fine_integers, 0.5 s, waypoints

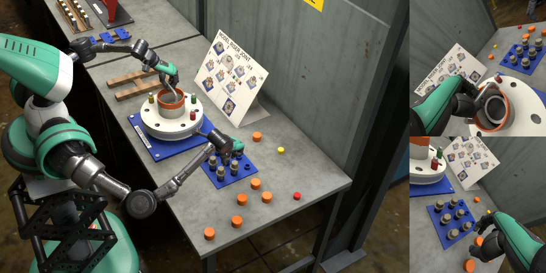R 590 -355 995, -1 -1 -100, 86 51 -1, 32, tips 15 23 125, 24 70 125, 7 70 125, -10 41 66, -22 40 59. L 551 72 1057, 1 0 -100, -93 37 -1, 0, tips 19 -43 123, 19 -57 126, 4 -51 124, -12 -50 120, -27 -51 109. Base. Camera -23 -1310 2220, 34 63 -70, 88 -48 -1
58990,-35534,99454,-15551,-27291,213,3203,1483,2326,12453,2394,7019,12522,661,7039,12544,-958,4056,6624,-2175,3956,5895,55145,7230,105743,-17657,25961,-110,0,1931,-4318,12289,1927,-5693,12581,386,-5084,12386,-1240,-4956,12017,-2736,-5133,10919,0,0,0

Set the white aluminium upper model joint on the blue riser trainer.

58910,-35589,99547,-15556,-27300,194,3187,1494,2319,12452,2394,7039,12488,662,7022,12538,-958,4057,6575,-2162,3958,5903,54880,7098,105468,-17630,26001,-37,446,1867,-3807,12284,1557,-6172,12504,392,-5720,12410,-1238,-5512,12009,-2735,-5691,10917,17,3,-1
